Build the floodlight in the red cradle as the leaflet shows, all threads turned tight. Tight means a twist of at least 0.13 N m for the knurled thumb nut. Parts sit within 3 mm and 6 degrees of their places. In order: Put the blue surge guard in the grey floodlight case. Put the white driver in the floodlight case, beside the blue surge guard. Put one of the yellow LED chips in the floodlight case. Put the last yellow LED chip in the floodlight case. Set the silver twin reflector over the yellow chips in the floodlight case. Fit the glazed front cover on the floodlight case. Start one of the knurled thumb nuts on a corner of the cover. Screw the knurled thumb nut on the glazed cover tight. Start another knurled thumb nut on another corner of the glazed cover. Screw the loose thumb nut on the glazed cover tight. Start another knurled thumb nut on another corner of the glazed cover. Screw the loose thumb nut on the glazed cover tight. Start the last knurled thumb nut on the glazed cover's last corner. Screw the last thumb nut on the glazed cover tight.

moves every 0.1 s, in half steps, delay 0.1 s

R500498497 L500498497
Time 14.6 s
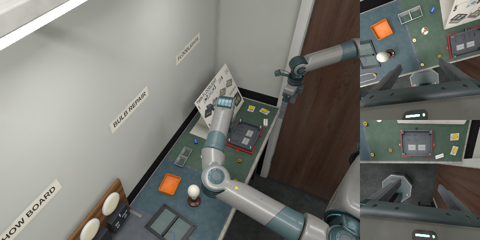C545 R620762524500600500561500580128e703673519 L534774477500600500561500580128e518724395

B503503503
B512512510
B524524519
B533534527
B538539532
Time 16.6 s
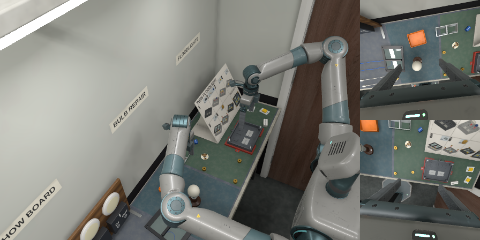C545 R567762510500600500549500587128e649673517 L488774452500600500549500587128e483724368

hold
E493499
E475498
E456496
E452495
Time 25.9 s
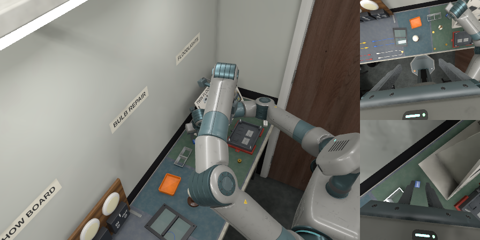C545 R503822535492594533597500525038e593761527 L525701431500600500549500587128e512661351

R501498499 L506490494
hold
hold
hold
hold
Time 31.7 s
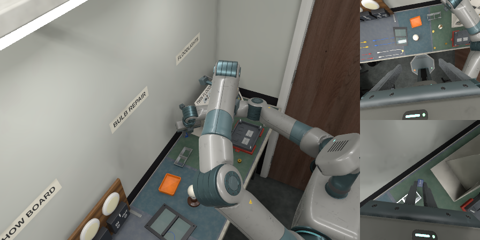C545 R495812530491594534597501524019e588757525 L526698429500600500549500587128e515658350

R678498455500542497500e605494551
R680500465500542497500e606468550
R681500481497544497500e614448550
R682500505497546497500e624450546
R678500532497548497500e631462539
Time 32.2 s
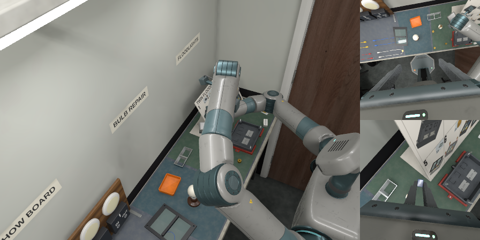C545 R530811524500594535600501497019e610751535 L526698430500600500549500587128e514658350

R664500566497548497500
R648500592497548497500
R634500615499546499500
R620504626501542499500
R601524616501536499500
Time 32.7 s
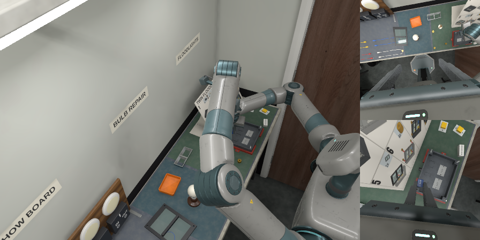C545 R557812537511594532595500468019e632748539 L527698430500600500549500587128e515658350

R580546595501528499500
R552560561e540512497
R528558531e518508499
R511544511501504501500e504508499
R504528501501502501500
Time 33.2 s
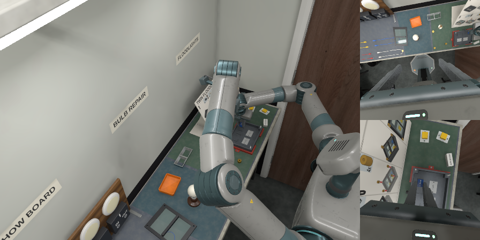C545 R572820555517594529588499452019e646749539 L527698430500600500549500587128e514658350

R501514499
hold
hold
hold
hold
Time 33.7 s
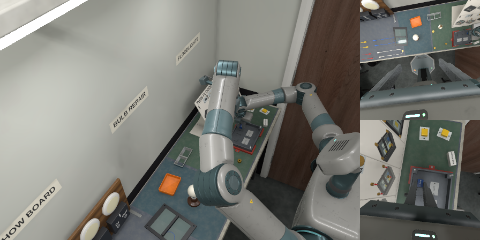C545 R573824556517594530587500451019e646750539 L526698430500600500549500587128e514658350

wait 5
R500498497
R499500496
R499502493
R499506493
R500510494
R499512496
R500510497
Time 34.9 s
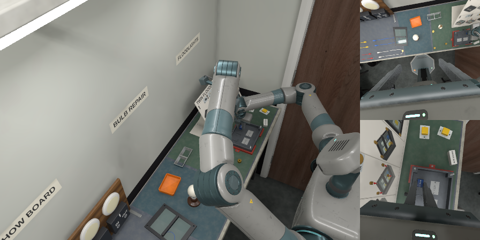C545 R572825555517594530587500451019e646751539 L526698430500600500549500587128e514658350

R500508497
hold
hold
hold
hold
R501500499
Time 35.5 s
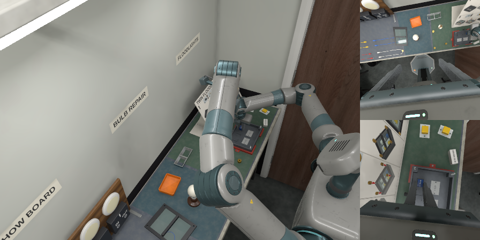C545 R572826555517594530587500451019e645751539 L527698429500600500549500587128e514658350

R501496499500498500500
hold
R501500499
R503502497
R501502496
R501502496
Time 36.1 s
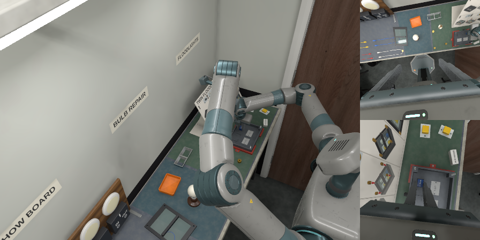C545 R572827555517594530588500452019e646751539 L526698430500600500549500587128e514658350

R500502497
hold
hold
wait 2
R501498499500500500510
R500498497500500500509
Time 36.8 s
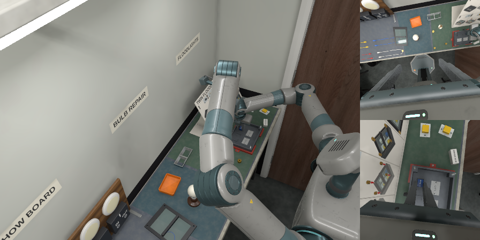C545 R572827555517594530588500452019e645752539 L527698430500600500549500587128e514658350

hold
hold
hold
hold
R500480497
R501460499
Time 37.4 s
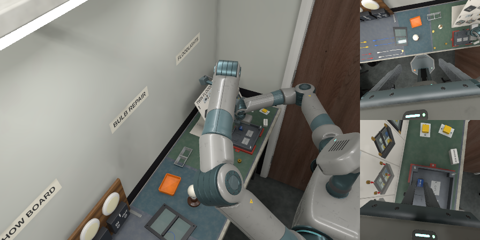C545 R572827555517594530588500452028e645752539 L526698430500600500549500587128e514658350

R513422501497498503500
R534398509493494504514
R579410523483484508500
R623440539472474511500
R657472550463468514500
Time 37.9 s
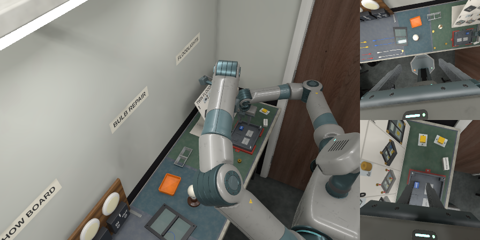C545 R579813557513596526590500456042e653747539 L526698429500600500549500587128e514658350

R668492553462466515500
R655516548463468514500
R633540540470472510500
R588556526480480506500
R548560514
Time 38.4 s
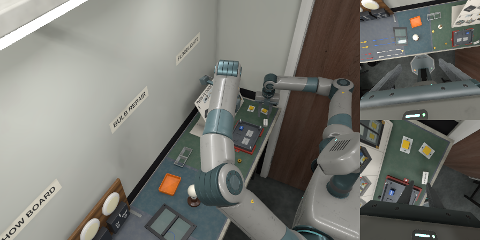C545 R610817567501600502597500478042e686739530 L527698429500600500549500587128e514658350

R518546504496496501500
R508532500
R504516499
R503508497
hold
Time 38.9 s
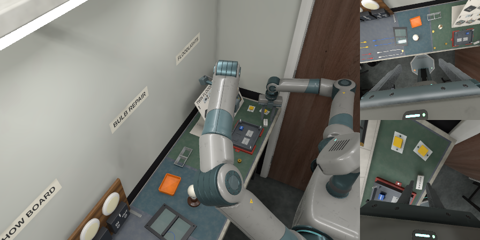C545 R612823568500600499598500479042e687740529 L526698430500600500549500587128e514658350

hold
hold
hold
R500510497
R499520496
R499530496
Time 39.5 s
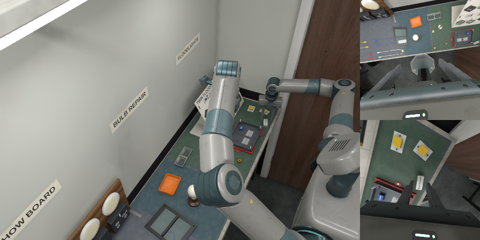C545 R612825568500600500598500479042e687740529 L527698430500600500549500587128e514658350

R499532496
R500526497
R500518497
R500510497
hold
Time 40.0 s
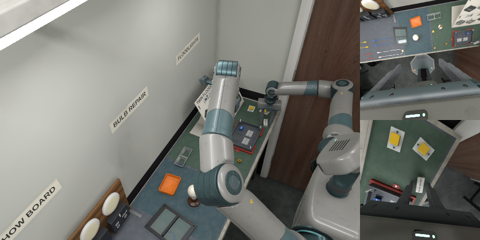C545 R612830568500600500598500479042e686741530 L526698430500600500549500587128e514658350

hold
hold
R500498497500500500475
hold
hold
hold
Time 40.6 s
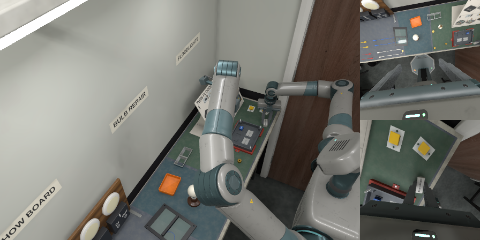C545 R612831568500600500598500479023e685741530 L526698430500600500549500587128e514658350

hold
R501498499500500500492
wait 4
R500482497
R500460497
R496422496501494501500
R492392491501484501500
R475394483500454500500
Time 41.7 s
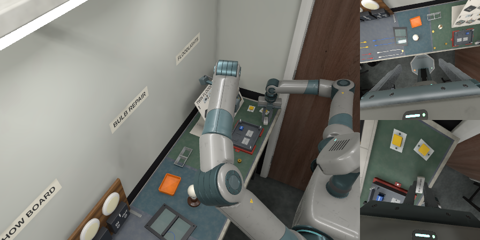C545 R611824568500600500598500481023e686740530 L526698430500600500549500587128e514658350

R458418472500424500500
R441454463500400497500
R434478459501388499500
R431490456500384500500
R432496457500382500500
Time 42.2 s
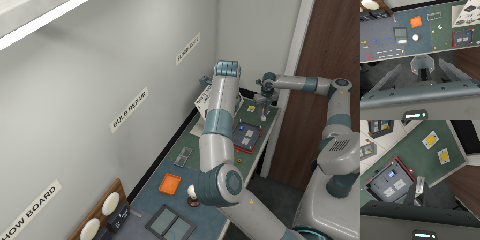C545 R601812561500600500590500543023e681741532 L526698430500600500549500587128e514658350

R431496456500382500500e446508520 Le501502507
R431496456500382500500
R431496456500382500500
R431496456500382500500
R431498456500382500500
